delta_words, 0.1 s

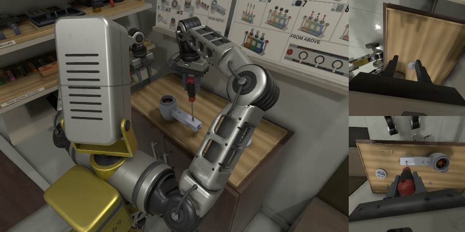R 27 418 609, 0 100 1, -83 0 55, 33. L -194 522 886, 0 100 0, 78 0 62, 45. Base. Camera 683, -6 67 74, 100 9 0

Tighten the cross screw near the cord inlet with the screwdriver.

R right 0 ccw 28 close 15 L right 0 B500500500
